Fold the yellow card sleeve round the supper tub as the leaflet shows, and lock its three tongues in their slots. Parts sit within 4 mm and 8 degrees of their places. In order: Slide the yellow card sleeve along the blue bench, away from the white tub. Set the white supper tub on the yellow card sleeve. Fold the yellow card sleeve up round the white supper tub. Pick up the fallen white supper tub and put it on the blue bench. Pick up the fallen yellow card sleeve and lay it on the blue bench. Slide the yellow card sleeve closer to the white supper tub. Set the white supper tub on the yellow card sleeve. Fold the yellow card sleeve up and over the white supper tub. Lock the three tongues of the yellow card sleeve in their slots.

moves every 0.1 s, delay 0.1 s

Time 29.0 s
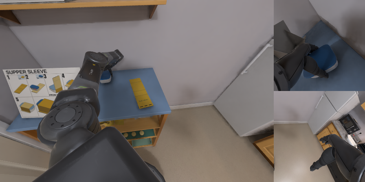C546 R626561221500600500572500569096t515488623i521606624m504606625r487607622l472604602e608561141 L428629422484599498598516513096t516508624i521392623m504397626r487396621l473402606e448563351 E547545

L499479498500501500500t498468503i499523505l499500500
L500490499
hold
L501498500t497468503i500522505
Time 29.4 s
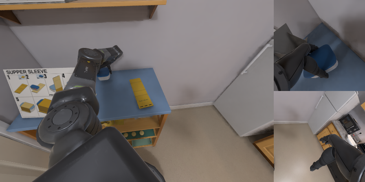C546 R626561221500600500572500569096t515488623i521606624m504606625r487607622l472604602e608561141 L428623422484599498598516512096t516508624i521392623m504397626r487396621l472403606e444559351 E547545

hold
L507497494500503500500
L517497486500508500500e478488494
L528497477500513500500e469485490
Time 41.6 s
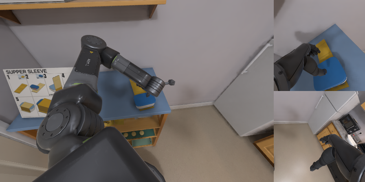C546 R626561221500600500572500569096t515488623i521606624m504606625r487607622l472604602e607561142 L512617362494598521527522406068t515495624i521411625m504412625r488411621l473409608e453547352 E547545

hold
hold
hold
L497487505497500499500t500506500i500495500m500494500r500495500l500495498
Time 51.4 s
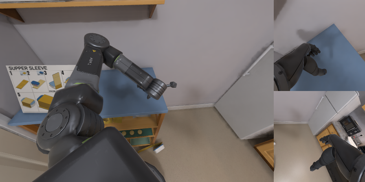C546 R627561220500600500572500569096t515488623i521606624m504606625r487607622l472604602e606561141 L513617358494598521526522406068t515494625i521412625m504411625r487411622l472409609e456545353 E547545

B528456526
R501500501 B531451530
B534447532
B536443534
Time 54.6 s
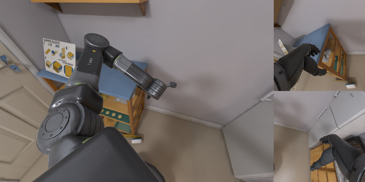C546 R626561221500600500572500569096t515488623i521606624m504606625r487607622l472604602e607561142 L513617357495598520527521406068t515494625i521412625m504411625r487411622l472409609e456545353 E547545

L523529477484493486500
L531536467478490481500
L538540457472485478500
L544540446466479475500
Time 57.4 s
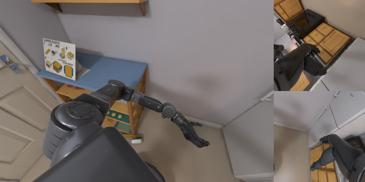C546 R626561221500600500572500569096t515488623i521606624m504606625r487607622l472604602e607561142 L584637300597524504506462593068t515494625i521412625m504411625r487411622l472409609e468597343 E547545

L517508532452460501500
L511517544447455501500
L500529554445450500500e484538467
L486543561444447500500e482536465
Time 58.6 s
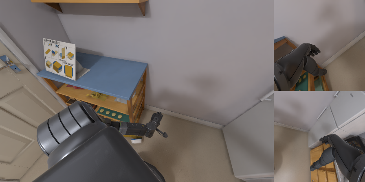C546 R626561221500600500572500569096t515488623i521606624m504606625r487607622l472604602e607561142 L539700348519594528461534414068t515494625i521412625m504411625r487411622l472409609e450629306 E547545

L417546486486461506500e486505474
L433534485490470506500e489504480
L454521488494480505500e493502486
L475511493497489503500
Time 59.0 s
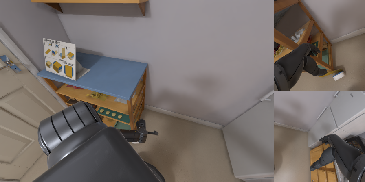C546 R626561221500600500572500569096t515488623i521606624m504606625r487607622l472604602e607561142 L508717342502599516506515401068t515494625i521412625m504411625r487411622l472409609e444632295 E547545

L491503498499496502500
hold
hold
hold
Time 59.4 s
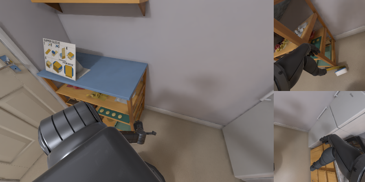C546 R626561221500600500572500569096t515488623i521606624m504606625r487607622l472604602e607561142 L504719341499599514511514402068t515494625i521412625m504411625r487411622l472409609e443632293 E547545

hold
hold
L500501502
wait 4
R498501504501499502500
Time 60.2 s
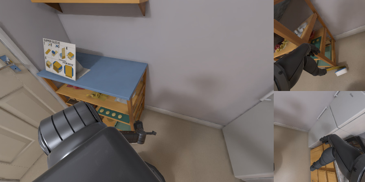C546 R626561221500600500572500569096t515488623i521606624m504606625r487607622l472604602e607561142 L504719341498599514511514402068t515494625i521412625m504411625r487411622l472409609e443632294 E547545

R494504509502498505500e501500502
R489507515503496510500e503503503
R484509521505494514500e503503503
R478511525507493519500e503503504 L500500501
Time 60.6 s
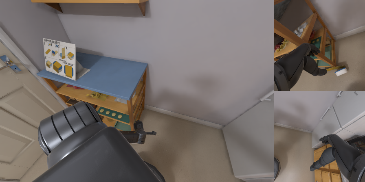C546 R623563224491600503570504572096t515488623i521606624m504606625r487607622l472604602e608561143 L504719341498599514511514402068t515494625i521412625m504411625r487411622l472409609e443632294 E547545

R472511529509493524500e502501503
R467509532510494529500e503502504
R463504533511495534500e504502507
R461499534511497539500e504503506
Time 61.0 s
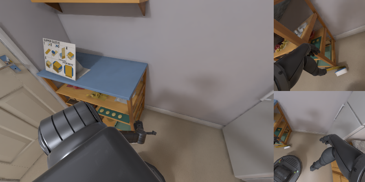C546 R610567235458590512559517579096t515488623i521606624m504606625r487607622l472604602e609562144 L504719341498599514511514402068t515494625i521412625m504411625r487411622l472409609e443632294 E547545

R462492535511499544500e504502506
R466485535510502548500e504503506
R473479535508505552500e505503508
R484475534505508554500e505503508
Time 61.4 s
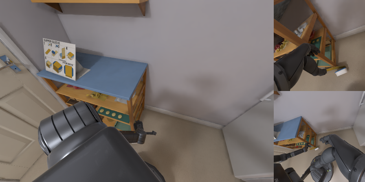C546 R594562248416549521542537583096t515488623i521606624m504606625r487607622l472604602e611563147 L504719341498599514511514402068t515494625i521412625m504411625r487411622l472409609e443632294 E547545

R497473535503511555500e505503509
R512475535500514556500e504503508
R525481536496516556500e505502510
R537490535493517555500e505500509
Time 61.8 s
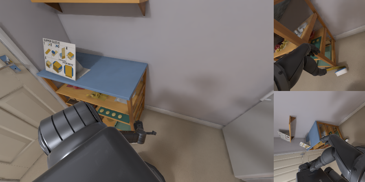C546 R594550262409480535518558579096t515488623i521606624m504606625r487607622l472604602e613565151 L504719341498599514511514402068t515494625i521412625m504411625r487411622l472409609e443632293 E547545

R545500534491518553500e505499509
R551511532489519550500e504500508
R552521528488519547500e504499508
R552530523487518543500e503500506
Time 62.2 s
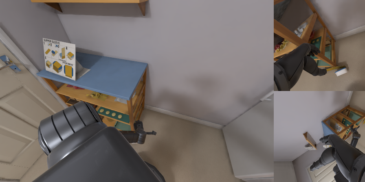C546 R613549276451436559490571569096t515488623i521606624m504606625r487607622l472604602e615565155 L504719341498599514511514402068t515494625i521412625m504411625r487411622l472409609e443632293 E547545

R548536518487517539500e503500506
R543538513487516534500e502500504
R535537508488514529500e502499504
R528534505490511523500e502499504
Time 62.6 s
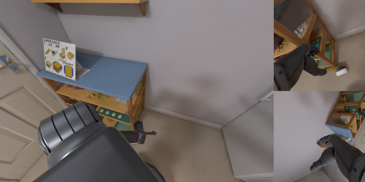C546 R633563283500435576468572562096t515488623i521606624m504606625r487607622l472604602e616565157 L504719341498599514511514402068t515494625i521412625m504411625r487411622l472409609e443632293 E547545

R522528503492509518500e502498504
R515520502494507513500
R507511501497504508500
R502505501
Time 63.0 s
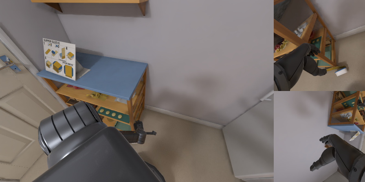C546 R642573284521444580459569559096t515488623i521606624m504606625r487607622l472604602e617564158 L504719341498599514511514402068t515494625i521412625m504411625r487411622l472409609e443632293 E547545

hold
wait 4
R499498501
hold
hold
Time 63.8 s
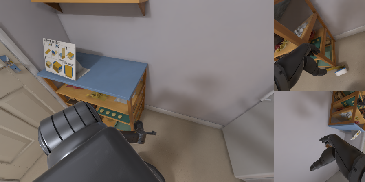C546 R642574284524446581457569559096t515488623i521606624m504606625r487607622l472604602e617565158 L504719341498599514511514402068t515494625i521412625m504411625r487411622l472409609e443632293 E547545

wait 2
R500501501499500501500
R501504503498501503500
R502509505497502506500
R503515507497502509500
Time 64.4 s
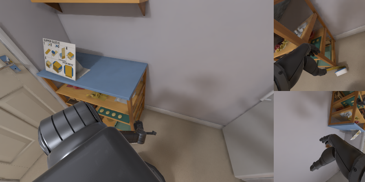C546 R643575284525447581457569558096t515488623i521606624m504606625r487607622l472604602e617565159 L504719341498599514511514402068t515494625i521412625m504411625r487411622l472409609e443632293 E547545

R505521508496503513500e502509507
R506526509495504517500e502512509
R506531510493506520500e502513510
R506535510493507523500e501515510
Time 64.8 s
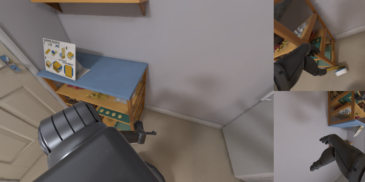C546 R645582287536456582448564557096t515488623i521606624m504606625r487607622l472604602e618567161 L504719341498599514511514402068t515494625i521412625m504411625r487411622l472409609e443632293 E547545

R506540510493508526500e501518512
R506545509493510529500e500521513
R505549508494512531500
R504553506494515533500
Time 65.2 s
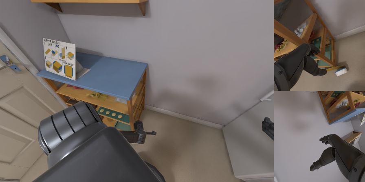C546 R648596290553476581436552557096t515488623i521606624m504606625r487607622l472604602e618574166 L504719341498599514511514402068t515494625i521412625m504411625r487411622l472409609e443632293 E547545

R502557503495517535500
R500559501496519537500e493530512
R497562498497521538500e491532512
R495562495498524538500e489532511
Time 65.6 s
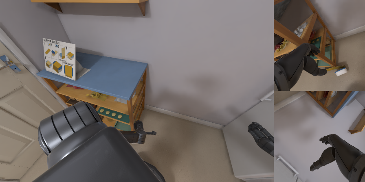C546 R650622292573516567432522570096t515488623i521606624m504606625r487607622l472604602e616585171 L504719341498599514511514402068t515494625i521412625m504411625r487411622l472409609e443632293 E547545

R491564492499526539500e486533509
R489563489500528538500e483534508
R486562486501530537500e480534507
R484561483502532536500e478533505
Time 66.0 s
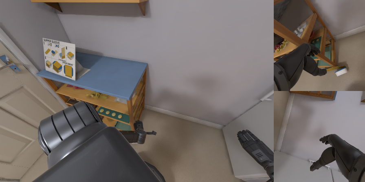C546 R647648288573556541455494589096t515488623i521606624m504606625r487607622l472604602e611597174 L504719341498599514511514402068t515494625i521412625m504411625r487411622l472409609e443632293 E547545

R481560481503533534500e476532503
R480558478504533531500e475531502
R479554476504534529500e474528500
R478551475504534527500e474526499
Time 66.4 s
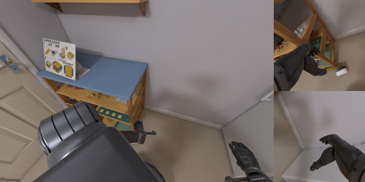C546 R640673279552584515503480598096t515488623i521606624m504606625r487607622l472604602e602610176 L504719341498599514511514402068t515494625i521412625m504411625r487411622l472409609e443632293 E547545

R477547474504533524500e473524499
R477543474503532521500e474522498
R478538475502530518500e475518498
R479535476502528515500e477517498
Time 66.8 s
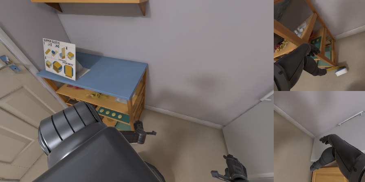C546 R631691270527596504546484587096t515488623i521606624m504606625r487607622l472604602e592619175 L504719341498599514511514402068t515494625i521412625m504411625r487411622l472409609e443632293 E547545

R482530477502525512500e479513497
R484525479502522510500e482511497
R486520482501518508500e484509498
R489516485500515506500e487507498
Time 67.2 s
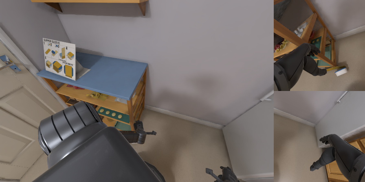C546 R623704260508600500576494564096t515488623i521606624m504606625r487607622l472604602e584624174 L504719341498599514511514402068t515494625i521412625m504411625r487411622l472409609e443632293 E547545

R491511490500510504500e491505499
R495506494500506502500
R498503497500503501500
hold
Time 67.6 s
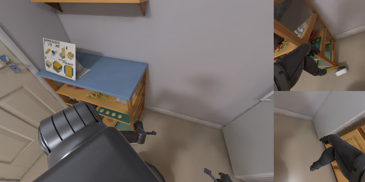C546 R619710254500600500587500549096t515488623i521606624m504606625r487607622l472604602e580627173 L504719341498599514511514402068t515494625i521412625m504411625r487411622l472409609e443632293 E547545

hold
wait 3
R501500501
hold
hold
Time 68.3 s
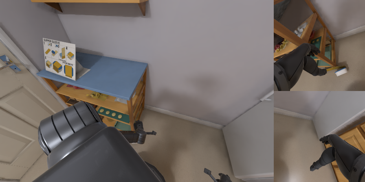C546 R619710254500600500588500548096t515488623i521606624m504606625r487607622l472604602e580627174 L504719341498599514511514402068t515494625i521412625m504411625r487411622l472409609e443632293 E547545

hold
R500501500 L500501500
R500504500e497505500 L500503500e500505495
R500508500e493511500 L500507500e501510491
R500512499e491518499 L500512499e500516489
R500516499e492522499 L500516500e501520490
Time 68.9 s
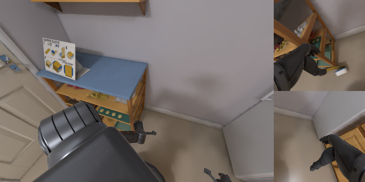C546 R618711254500600500588500548096t515488623i521606624m504606625r487607622l472604602e578627174 L503719341498599514511514402068t515494625i521412625m504411625r487411622l472409609e443632291 E547545

R500521499e492526499 L500521500e501524490
R500525501500500501500e492529501 L500525500e502526490
R500528501e491530503 L500528499e504527490
R500529500e492529503 L500528500e505527491
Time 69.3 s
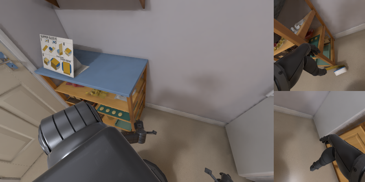C547 R616711252500600500588500548096t515488623i521606624m504606625r487607622l472604602e573629172 L502719339498599514511514402068t515494625i521412625m504411625r487411622l472409609e442633286 E547545

R499526500e494527501 L500525500499500500500e503525492
R500523500e496526500 L500523500e502525494
R500522500e496526500 L500523500e501524495
R500523500499500500500e496526500 L500524500e502524495
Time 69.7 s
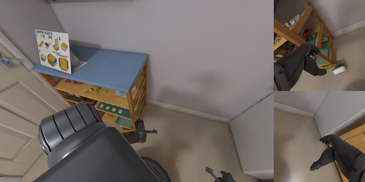C548 R613712250499600500588501548096t515488623i521606624m504606625r487607622l472604602e568631170 L499720336498599513511513402068t515494625i521412625m504411625r487411622l472409609e440635280 E547545

R500523500e497526500 L500522500e501524495
R500524500e497527500 L500523500500500501500e501525495
R500523500e497527499 L500523500e501525496
R500524500e496527499 L499524499e502525495
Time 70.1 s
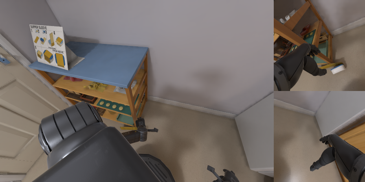C550 R609711246499600499588501548096t515488623i521606624m504606625r487607622l472604602e563630166 L494719332498599513511513402068t515494625i521412625m504411625r487411622l472409609e436633274 E547545

R499523500e497527499 L500523500e501524495
R499523500e497527499 L499523499e500524495
R500524500e497527500 L500523500e501525496
R500524500e497527500 L500523500e501524495
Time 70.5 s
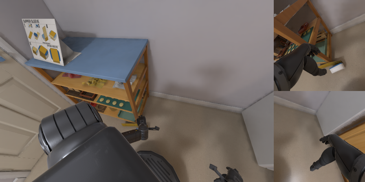C551 R604709241499600499587501549096t515488623i521606624m504606625r487607622l472604602e558629162 L489717327497599513512513402068t515494625i521412625m504411625r487411622l472409609e432631268 E547545

R500523500e497527499 L500523500e501524495
R500523500e497527499 L500523500e501524495
R500523500e497527500 L500523499e501525495
R500523500e497527500 L500523500e502525495
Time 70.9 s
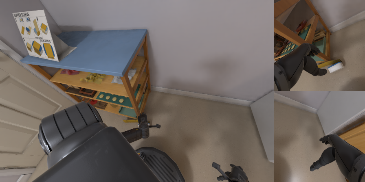C553 R599707237499600499587501549096t515488623i521606624m504606625r487607622l472604602e552628157 L483715322497599513512513402068t515494625i521412625m504411625r487411622l472409609e427629260 E547545

R500523500e496527500 L500523500e502525495
R500523500e497527500 L500523500e502525495
R499522500500500501500e497527500 L500522500e502525495
R500523500e496528500 L500523500e503525494
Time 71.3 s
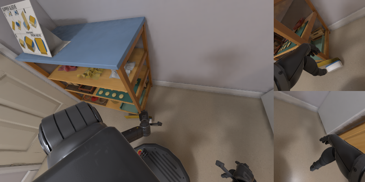C555 R593703232499600499587501550096t515488623i521606624m504606625r487607622l472604602e546626151 L476711316497599513513513402068t515494625i521412625m504411625r487411622l472409609e422626252 E547545

R500523500e496528500 L500522500e503525493
R500522500e496528500 L500522501e503525493
R501522500e495528500 L500522501e504525492
R500522501e494528501 L500522501e505525492
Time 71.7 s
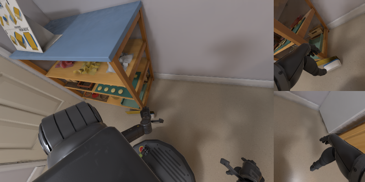C557 R587698227498600499586502551096t515488623i521606624m504606625r487607622l472604602e539623145 L469706309497599513515513402068t515494625i521412625m504411625r487411622l472409609e417622242 E547545

R500521501500500499500e494528501 L501521500e506524491
R501519501e493528501 L501520501e506524490
R501517501e493528500 L501518501e506524489
R501514501501500499500e494527499 L501514502501500499500e505522488
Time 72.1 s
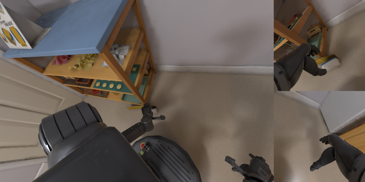C558 R581692222499600499585502553096t515488623i521606624m504606625r487607622l472604602e533619140 L462700302497599512517513402068t515494625i521412625m504411625r487411622l472409609e413617230 E547545

R501508501e493520500 L502509501e507516488
R501503501e492512502 L501504501e509509488
R502499501e493504504 L501500501e509503491
L500500500
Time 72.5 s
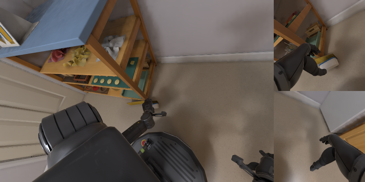C559 R577684218500600499584501554096t515488623i521606624m504606625r487607622l472604602e527616135 L457692296497599513519513403068t515494625i521412625m504411625r487411622l472409609e411611218 E547545

hold
R499501500
hold
Li500502500m500502500r500502500l500502501
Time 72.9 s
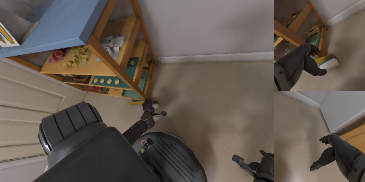C559 R578684219500600500584500554096t515488623i521606624m504606625r487607622l472604602e526616136 L457692297497599513519514403068t515494625i521412625m504411625r487411622l472409609e412611217 E547545

L496508501501500500500t500498500m500501500e496502507
L492518503t500488500i500506500m500503500e492503516
L489526505502500500500t500498500i500501500e488504525
L489529505t500492500i500505500m500504500e488505531
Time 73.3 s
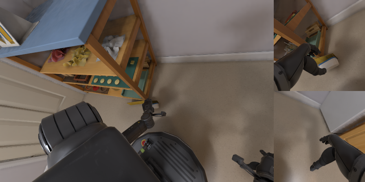C559 R578683219500600500584500554096t515488623i521606624m504606625r487607622l472604602e526616136 L455696297497599514519515403060t515489625i521415625m504413625r487413622l472411609e411612220 E547545

L487531505502501500500t500505500i500498500m499500500l500499500e490505531
L487530506e497506524
L487529505502501500500e504506516
L488529505
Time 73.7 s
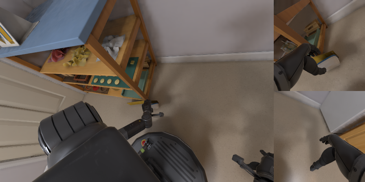C559 R578683219500600499584500554096t515488623i521606624m504606625r487607622l472604602e526616135 L450708300497599517518517403062t515491625i521415625m504414625r487413622l473411609e407614231 E547545

L489527505501501500500
L489525504501501500500
L492517502
hold
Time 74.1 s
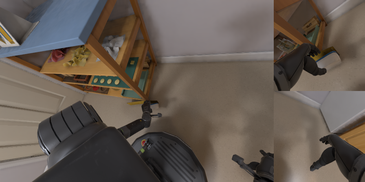C559 R578684219500600499584500554096t515488623i521606624m504606625r487607622l472604602e526616135 L446719302497598519517519403063t515492625i521414625m504414625r487413622l472411609e411617235 E547545

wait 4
L500499499
hold
hold
hold
L499507501
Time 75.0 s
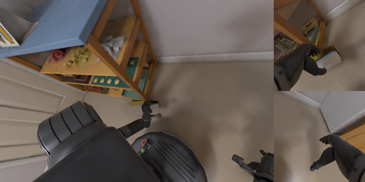C559 R578684219500600499584500554096t515488623i521606624m504606625r487607622l472604602e526616135 L446720301497598519517519403063t515492625i521414625m504414625r487413622l472411609e412617236 E547545

L499515503
L499520505
L499520505500500501500
L499520505
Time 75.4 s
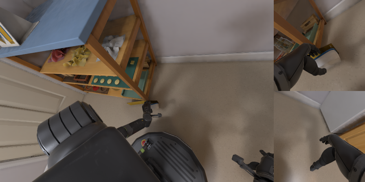C559 R578684219500600499584500554096t515488623i521606624m504606625r487607622l472604602e526616135 L445726303497598519517519403063t515492625i521414625m504414625r487413622l472411609e415619239 E547545

L500518504
L499511503
L500504501
hold
